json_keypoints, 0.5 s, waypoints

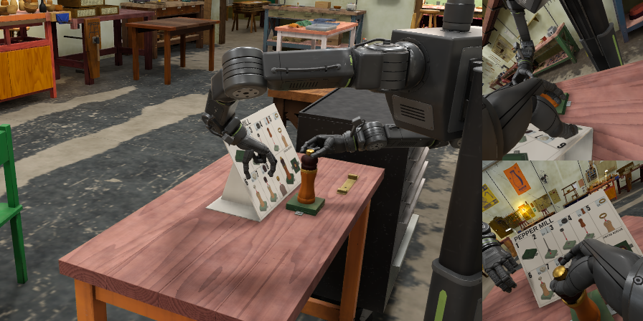R 401 108 177, -1 93 -38, 100 2 0, 20, tips 12 16 104, 12 62 105, 5 37 62, -8 33 55, -18 32 50. L 384 300 152, -10 -8 -99, 38 92 -11, 50, tips 12 -8 105, 20 -70 105, 5 -71 105, -8 -34 56, -18 -33 51. Base. Camera -707 1139 690, 77 -54 -34, -57 -82 4
{"right": {"points": [402.9, -3.3, 221.9, 380.9, 107.6, 176.8, 421.2, 108.3, 176.8], "thumb": [12.5, 16.5, 104.1], "index": [12.5, 62.1, 105.2], "middle": [5.3, 36.8, 62.3], "ring": [-8.1, 33.4, 55.5], "little": [-17.6, 32.4, 50.3]}, "left": {"points": [395.8, 309.7, 270.7, 397.5, 331.9, 147.8, 370.9, 267.9, 155.6], "thumb": [12.5, -8.2, 104.6], "index": [19.8, -70.5, 105.4], "middle": [5.4, -70.6, 105.1], "ring": [-8.3, -33.7, 55.7], "little": [-18.0, -32.8, 50.5]}, "base": [0.0, 0.0, 0.000]}

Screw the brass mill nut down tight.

{"right": {"points": [403.2, -3.2, 222.0, 384.8, 107.6, 176.8, 417.3, 108.3, 176.8], "thumb": [12.5, 21.9, 104.1], "index": [12.5, 55.4, 105.2], "middle": [5.2, 37.1, 62.2], "ring": [-8.2, 33.4, 55.4], "little": [-17.4, 32.4, 50.4]}, "left": {"points": [394.8, 309.7, 270.1, 397.5, 332.4, 147.2, 369.8, 268.3, 154.8], "thumb": [12.7, -7.8, 104.6], "index": [19.8, -69.8, 105.5], "middle": [5.4, -70.7, 105.0], "ring": [-8.4, -33.5, 55.3], "little": [-17.8, -32.8, 50.6]}, "base": [-0.1, 0.2, -0.001]}
